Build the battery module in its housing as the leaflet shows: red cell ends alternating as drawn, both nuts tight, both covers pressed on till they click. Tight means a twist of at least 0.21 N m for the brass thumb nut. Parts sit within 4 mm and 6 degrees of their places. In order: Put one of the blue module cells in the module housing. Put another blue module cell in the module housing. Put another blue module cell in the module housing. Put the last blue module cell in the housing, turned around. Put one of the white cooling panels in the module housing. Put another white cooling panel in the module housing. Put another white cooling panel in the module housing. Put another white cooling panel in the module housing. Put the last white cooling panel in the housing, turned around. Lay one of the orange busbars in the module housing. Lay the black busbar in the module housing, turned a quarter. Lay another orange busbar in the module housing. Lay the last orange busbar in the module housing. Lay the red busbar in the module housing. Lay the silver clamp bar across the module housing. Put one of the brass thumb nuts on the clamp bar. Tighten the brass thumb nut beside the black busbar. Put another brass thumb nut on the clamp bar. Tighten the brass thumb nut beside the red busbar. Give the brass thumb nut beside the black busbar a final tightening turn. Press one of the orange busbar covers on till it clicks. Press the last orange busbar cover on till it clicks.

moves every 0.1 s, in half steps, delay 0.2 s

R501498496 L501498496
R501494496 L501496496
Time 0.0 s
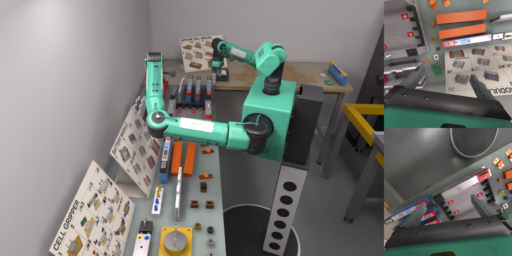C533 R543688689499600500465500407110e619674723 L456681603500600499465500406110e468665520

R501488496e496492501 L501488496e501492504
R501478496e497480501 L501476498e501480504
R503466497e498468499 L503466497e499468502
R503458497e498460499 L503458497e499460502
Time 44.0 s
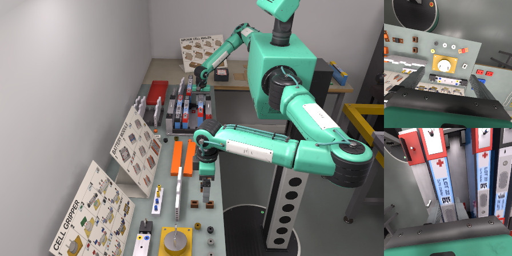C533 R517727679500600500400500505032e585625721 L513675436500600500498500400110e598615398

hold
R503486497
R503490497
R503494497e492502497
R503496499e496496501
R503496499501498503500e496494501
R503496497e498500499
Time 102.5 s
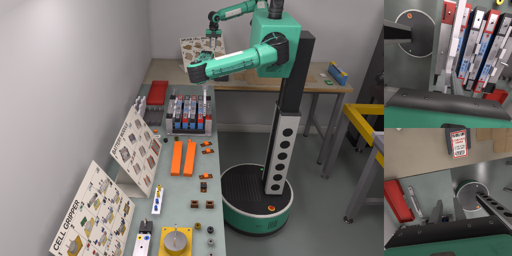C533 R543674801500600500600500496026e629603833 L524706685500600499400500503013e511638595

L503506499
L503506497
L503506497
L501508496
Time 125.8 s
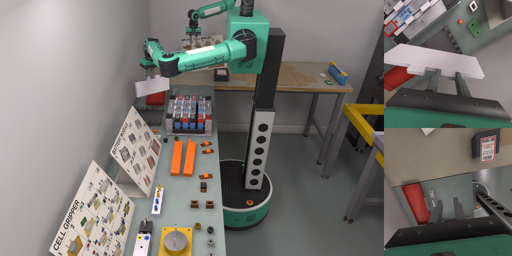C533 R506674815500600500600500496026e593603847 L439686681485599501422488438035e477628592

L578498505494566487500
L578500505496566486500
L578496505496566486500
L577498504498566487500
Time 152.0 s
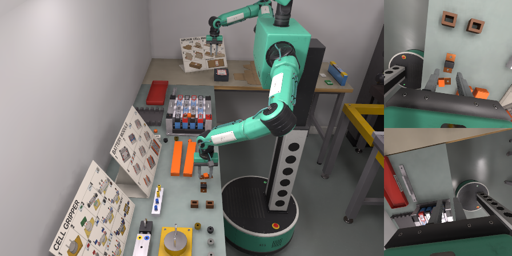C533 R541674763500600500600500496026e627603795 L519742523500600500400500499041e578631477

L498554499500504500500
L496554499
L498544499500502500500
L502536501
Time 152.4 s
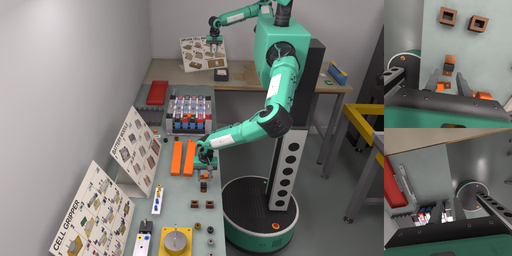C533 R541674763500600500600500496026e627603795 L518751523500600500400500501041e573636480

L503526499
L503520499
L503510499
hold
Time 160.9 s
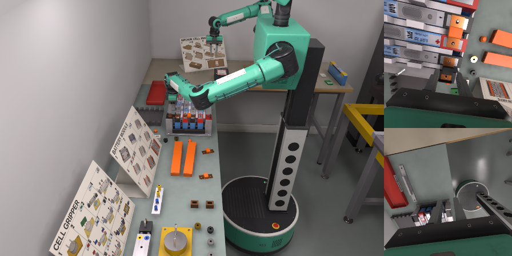C533 R541674764500600500600500496026e628603795 L478723646501600499500499400041e515656559

L583504409500486500500
L583508409500486500500
L585510408500486500500
L586510411501484498500
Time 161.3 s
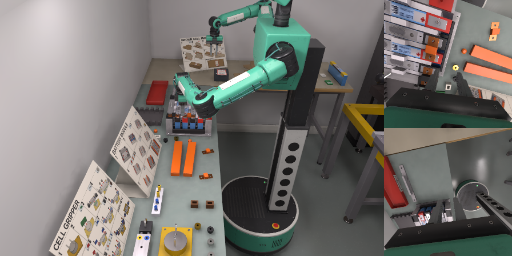C533 R542674763500600500600500496026e628603795 L493720629500600500509500400041e521657538

L587510409501484498500e553500408
L584510410500486500500
L580522411500486500500
L575540419498488499500
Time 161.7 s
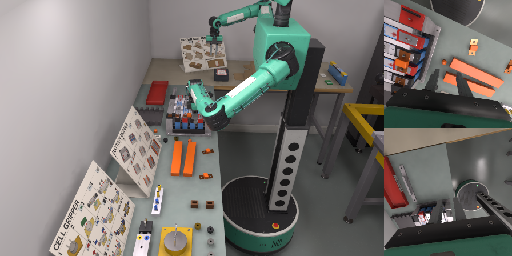C533 R541674764500600500600500496026e628602795 L511722611500600500520500402041e533657518

L558556439498490499500
L538570460500494500500
L520566479
L509552490501498498500e508514501
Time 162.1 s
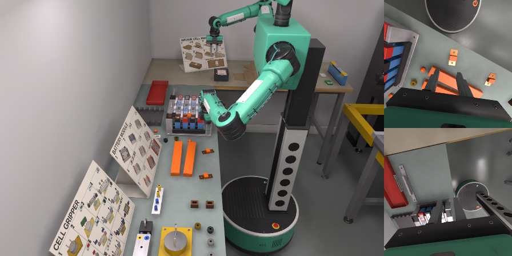C533 R542674764500600500600500496026e627603795 L525731596500600500528500404041e545660507

L503534497
L501518498
L503508499
hold
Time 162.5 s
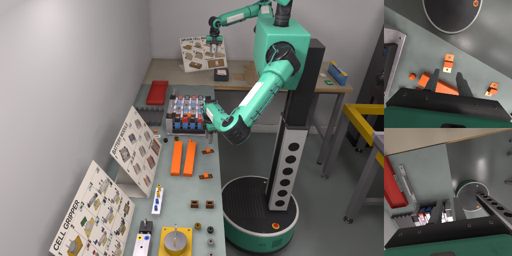C533 R541674764500600500600500496026e627603795 L527741594501600500529500404041e546663507

hold
hold
hold
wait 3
L501522498499500502500
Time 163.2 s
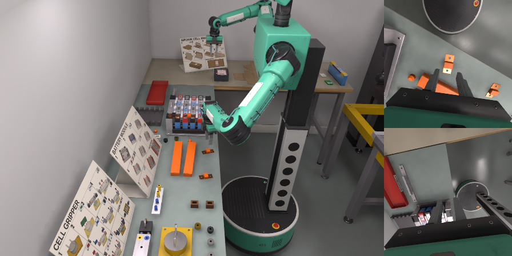C533 R541674764500600500600500496026e627603795 L527742594501600500529500404041e547663507

L501546498499498502500
L501558496
L501554496
L501546496
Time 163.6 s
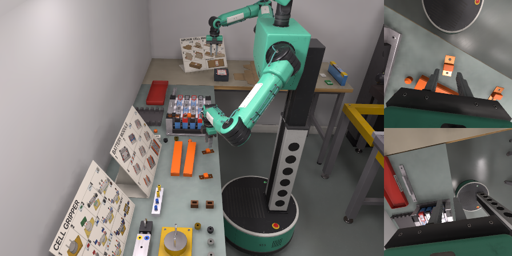C533 R541674764500600500600500496026e627603795 L527748594500600500530500404041e547665508

L503536499
L501526498e499508508
L501518498e498504506
L501508496e499500502
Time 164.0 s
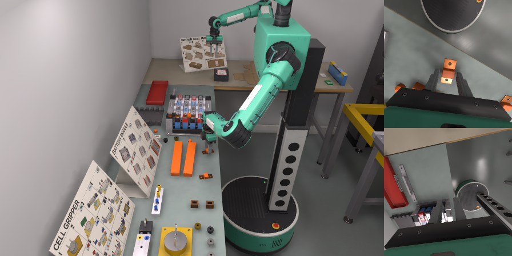C533 R541674764500600500600500496026e627603795 L527758594500600500530500404041e549670511

hold
L503500499
L503500499502500501476
hold
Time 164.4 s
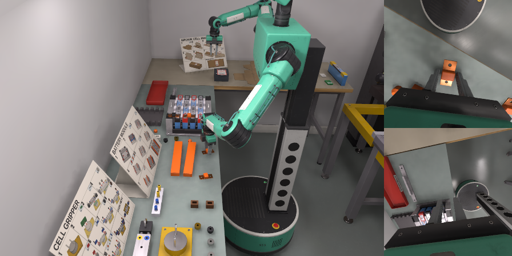C533 R541674764500600500600500496026e627603795 L526760594500600499530500404041e549670511

hold
hold
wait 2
L503470499
L503438499
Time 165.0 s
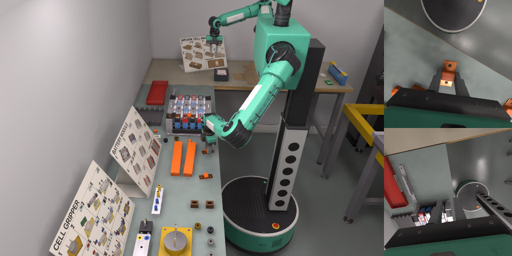C533 R541674764500600500600500496026e627603795 L527760594500600500530500404030e549670511

L500408500e484464484
L500392506e477458486
L497382516498502499500e471460499
L494384532498504499500e461468515
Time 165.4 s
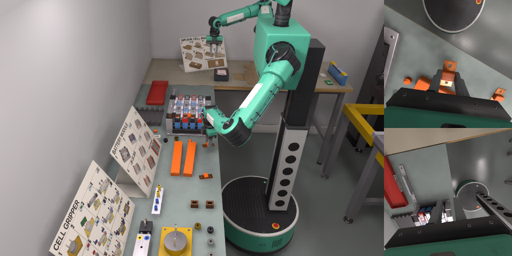C533 R542674764500600500600500496026e628603795 L526742595499600500530501405030e547663507

L490398556500508500500e447478539
L486414575500512500500
L481432589500514500500
L482450593500514500500
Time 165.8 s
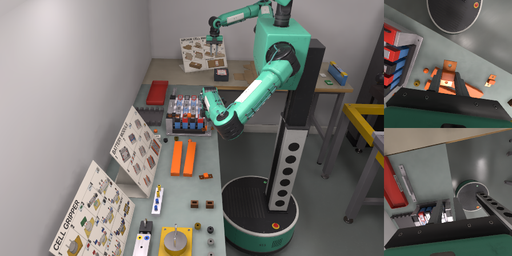C533 R542674764500600500600500496026e627603795 L524723603499600500526500403030e540659510

L485464584500512500500
L486472567500510500500
L492480544
L496486526502504501500
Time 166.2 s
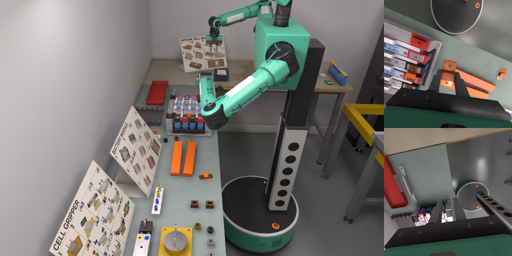C533 R541674764500600500600500496026e628603795 L520712623500600499516499401030e525659531

L499494510
L501496503
hold
hold
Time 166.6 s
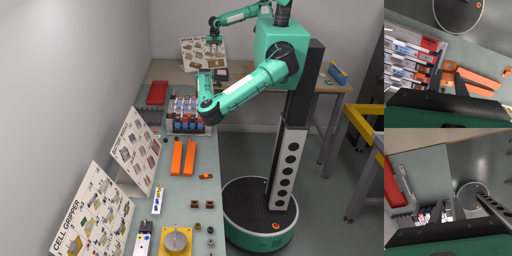C533 R541674764500600500600500496026e628603795 L519711627500600500514500401030e523659535

B500499500
B500493500
B500481500
B501468500
B501457500
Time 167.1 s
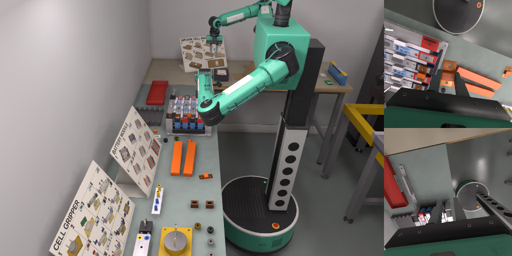C533 R541674764500600500600500496026e628603796 L519711628500600500514500401030e523659536

B501448500
B501442500
B501441500
B501444500
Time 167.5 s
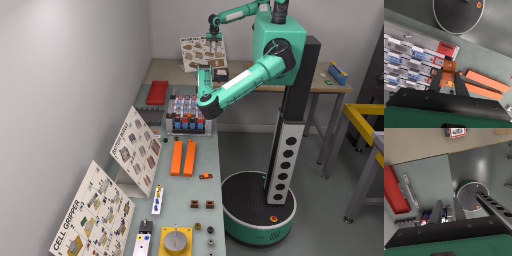C533 R542674785500600500600500496026e628603819 L519711648500600500514500401030e524659559

B501450500
B501459500
B501470500
B500483500
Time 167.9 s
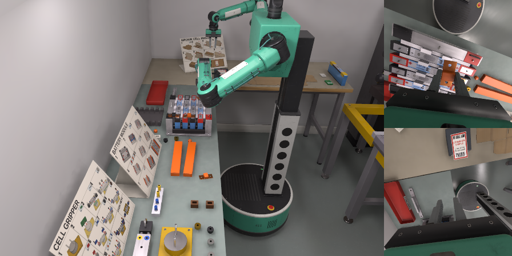C533 R542674806500600500600500496026e628603837 L520711670500600500514500401030e524658576

hold
hold
hold
hold
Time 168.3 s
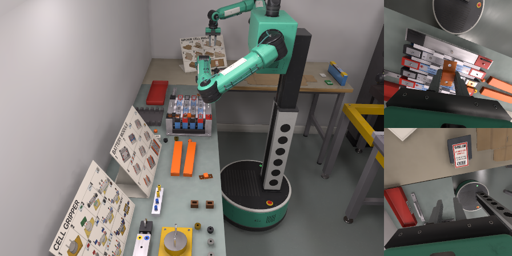C533 R543674814500600500600500496026e629603845 L520711678500600500514500401030e525658584

hold
hold
hold
hold
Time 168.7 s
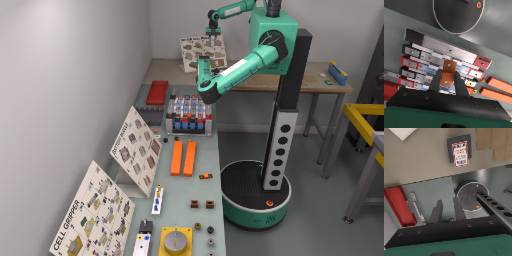C533 R543674814500600500600500496026e629603845 L520711678500600500514500401030e524659585

hold
hold
L495500528500504500500
L489500559500508500500
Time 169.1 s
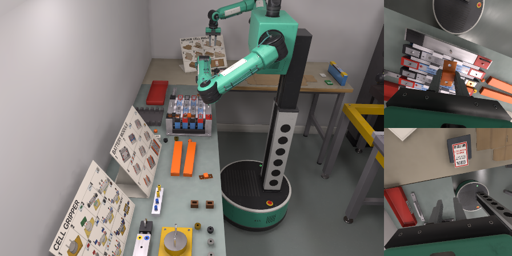C533 R543674813500600500600500496026e629603845 L520711677500600500514500401030e525658585

L481504589500512500500
L478510604500516500500
L478518604500516500500
L481528595502514501500e488504595
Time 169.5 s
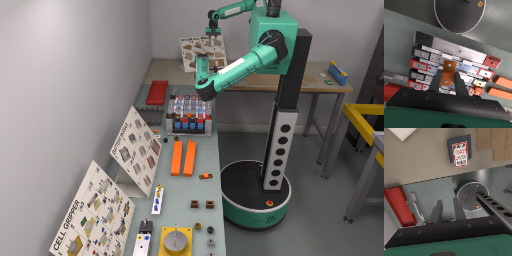C533 R543674814500600500600500496026e629603845 L516712692500600500507500400030e520660602

L487542565501510503500
L493550535501506503500
L498546512
L502534501
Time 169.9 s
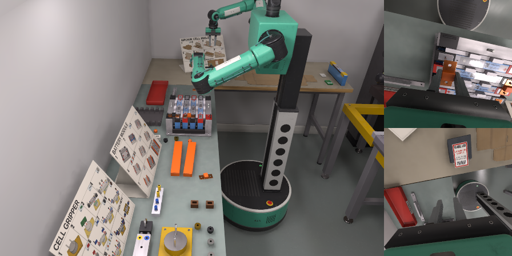C533 R543674814500600500600500496026e629603845 L512719709500600499498499400030e519663617

L503516497
hold
hold
hold
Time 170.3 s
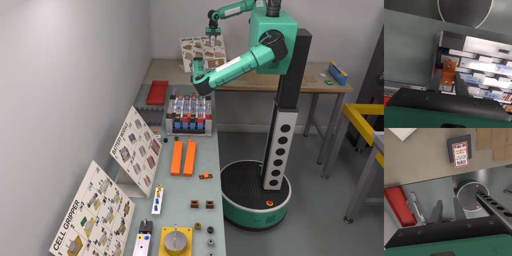C533 R543674814500600500600500496026e629603845 L512726710500600500498500400030e520665618

hold
hold
L503500499
L503504499
L504508499498500499500
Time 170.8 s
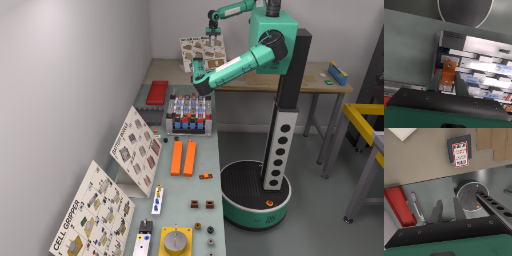C533 R543674814500600500600500496026e629603845 L512726710500600500498500400030e520665618

L505510497
L505510497
L503510497
L503510497
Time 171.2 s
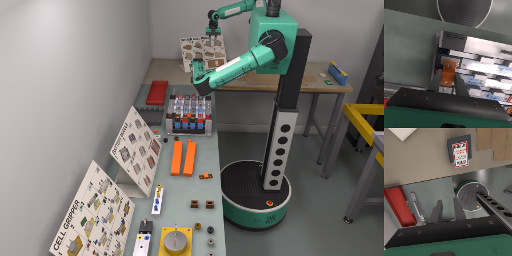C533 R543674814500600500600500496026e629603845 L512728710500600499498499400030e520666618

L503510497
L503510499
L503508499
L501508498
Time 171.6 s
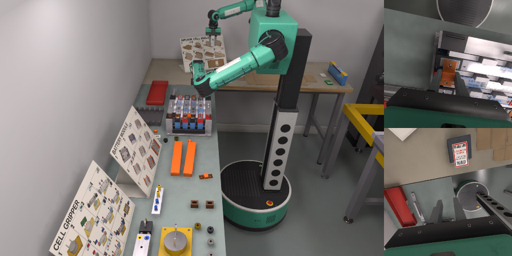C533 R543674814500600500600500496026e629603845 L513731710500600499498499400030e521667619

L501510498500500500500
L501508498
L503498499
hold
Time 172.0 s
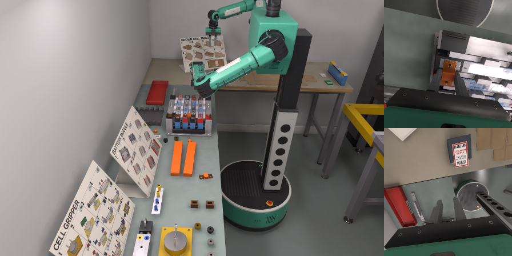C533 R543674814500600500600500496026e629603845 L513733710500600499498499400030e521668619

hold
hold
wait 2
L501498498500500500515
L501498498500500500511
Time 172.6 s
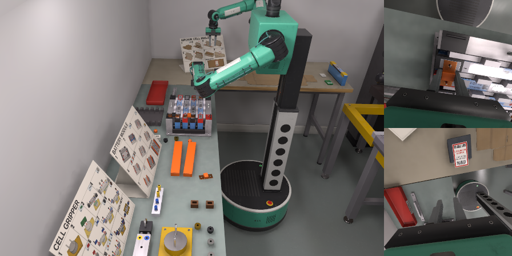C533 R543674814500600500600500496026e629603845 L513733710501600499497499400030e521668619

hold
hold
L503496497
L503478497
L503452497
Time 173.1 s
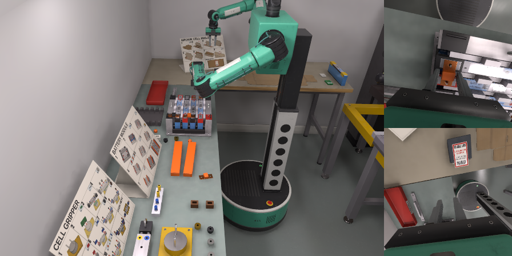C533 R543674814500600500600500496026e629603845 L513733710501600499497499400041e521668619

L503432478
L505422447501498498500
L504434411500496500500e493470420
L506460386500496500500e505476394
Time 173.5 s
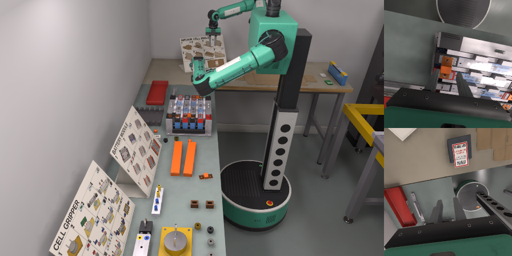C533 R543674814500600500600500496026e629603845 L513720706501600499498499400041e519663613

L508482372500496500500e518482382
L509494370501496498500e529482379
L507498370498496499500
L507500370498496499500
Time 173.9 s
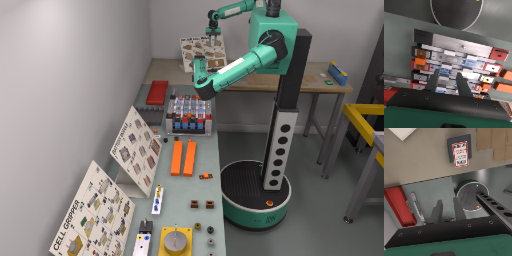C533 R543674813500600500600500496026e629603845 L514714684500600499501499400041e521660595

L508504372500496500500
L508504372500496500500
L507504370500496500500
L506502373500496500500e573458400
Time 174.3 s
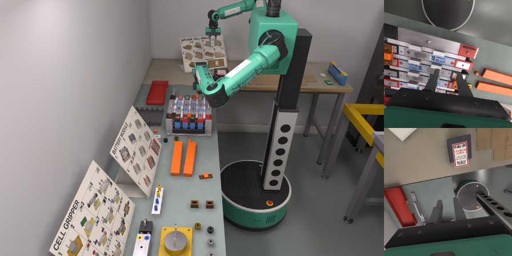C533 R543674814500600500600500496026e629603845 L516715657500600500504500400041e532656569

L508502372498494499500e577452407
L508502372
L507502372500496500500
L507504370500496500500
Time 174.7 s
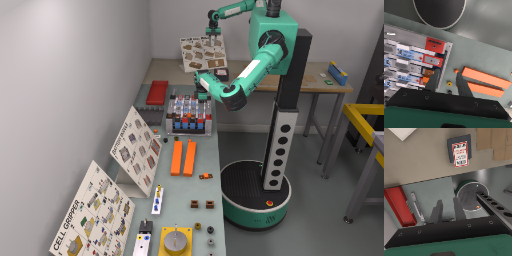C533 R543674814500600500600500496026e629603845 L517715627500600499507499400041e553645543

L508502372500494500500
L507502372
L505502375500496500500
L506502373500496500500
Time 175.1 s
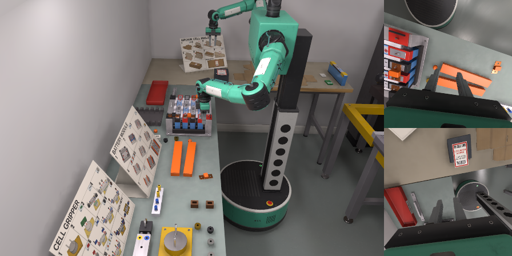C533 R543674813500600500600500496026e629603845 L519716603501600500510500401041e569637532

L508504372500496500500
L508504374500496500500
L506510373500494500500
L507520378
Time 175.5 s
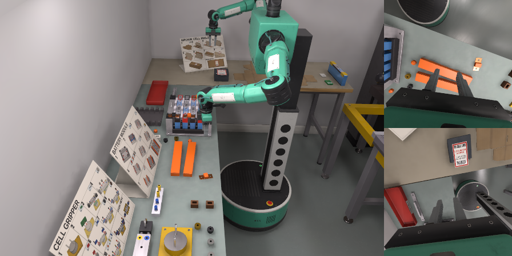C533 R543674813500600500600500496026e629603845 L521717573501600500513500401041e590624524

L507540384497496501500
L506560399497496501500
L504574423
L503578453500498500500
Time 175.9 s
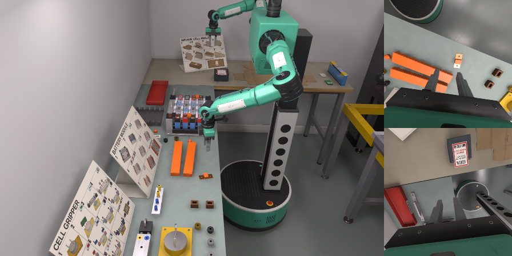C533 R543674813500600500600500496026e629603845 L522723551500600500516500401041e596620523

L503568478
L503548492
L503530497
L504518501
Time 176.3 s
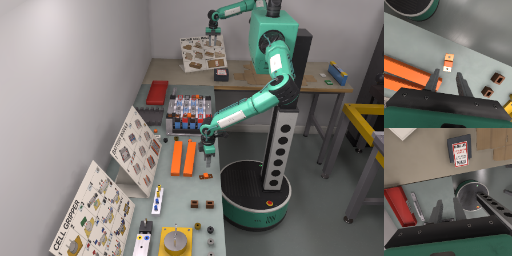C533 R542674813500600500600500496026e628603845 L522739541501600500518500402041e592626524

L502508501
L502502501
hold
L502498501
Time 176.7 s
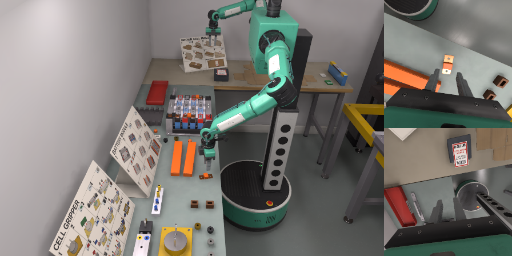C533 R543674813500600500600500496026e629603845 L523742541501600500517500402041e591627524

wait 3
L500502500
L500522500500498500500e484504503
L498542499499496502500
L496552499
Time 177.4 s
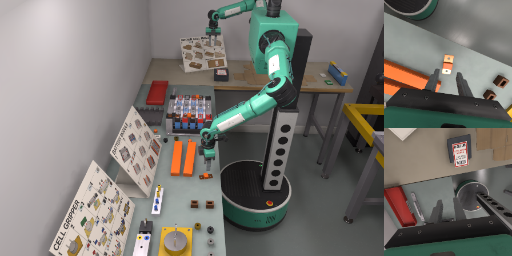C533 R543674813500600500600500496026e629603845 L523744541501600500518500402041e590628524

L501554498500498500500
L502546501
L502534501
L503524499
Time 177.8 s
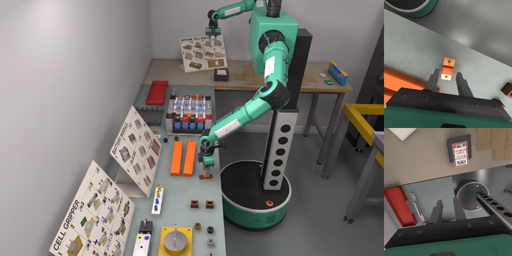C533 R542674813500600500600500496026e629603845 L522754541500600500520500402041e586632526

L502518501
hold
hold
hold
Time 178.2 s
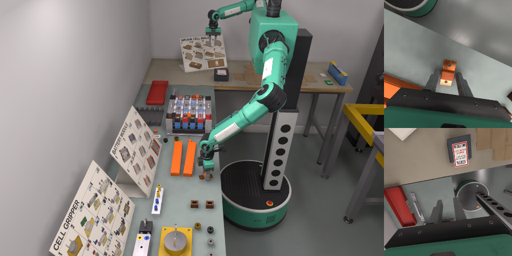C533 R543674813500600500600500496026e629603845 L522759541500600500520500402041e583636527

L502498501500500500476
hold
hold
hold
hold
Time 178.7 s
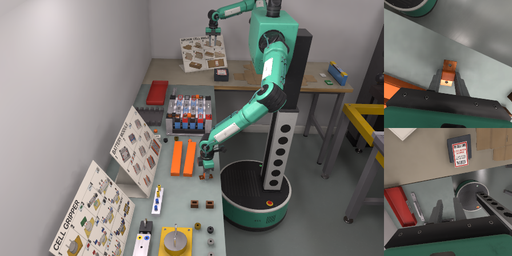C533 R543674813500600500600500496026e629603845 L522759541500600500520500402030e583636527

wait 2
L502468501
L502432501
L501396503
L500378513
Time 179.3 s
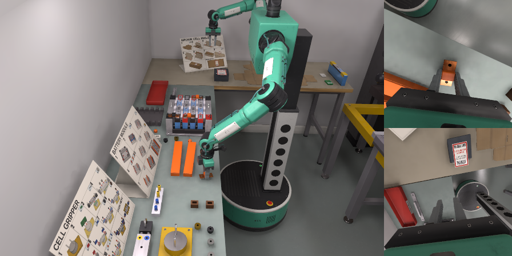C533 R542674813500600500600500496026e629603845 L522753541500600500520500402030e586632526

L498372527
L494376544500502500500
L489392566500504500500
L486408586
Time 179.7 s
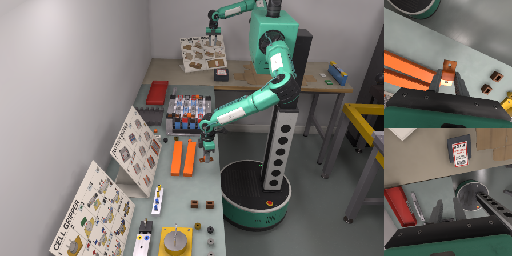C533 R543674813500600500600500496026e629603845 L521730545500600500520500402030e593623523

L482434606501504498500
L480456620501506498500
L480476626
L481490627502504501500e421536522
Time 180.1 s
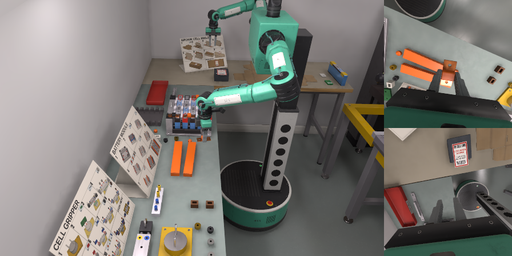C533 R543674813500600500600500496026e628603845 L517713564500600500517500401030e594621523

L480498630502506501500
L479498628500506500500
L481498628500504500500
L481496628502504501500
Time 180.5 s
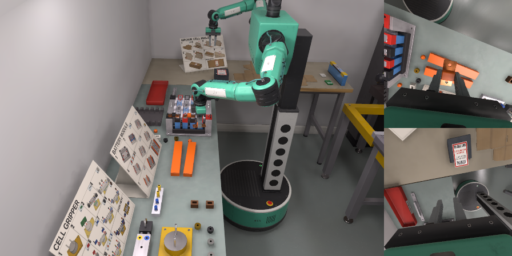C533 R543674813500600500600500496026e629603845 L511711595500600499513499401030e572632530

L480498630502506501500
L479498628502506501500e402540575
L480498626502506501500
L480498626500504500500
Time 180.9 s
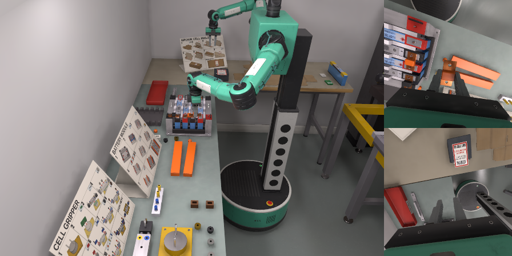C533 R543674813500600500600500496026e629603845 L506711623500600500509500400030e552642543

L481498627500504500500
L481498627502506501500
L479498628502506501500e426522610
L480498624500504500500e433514613
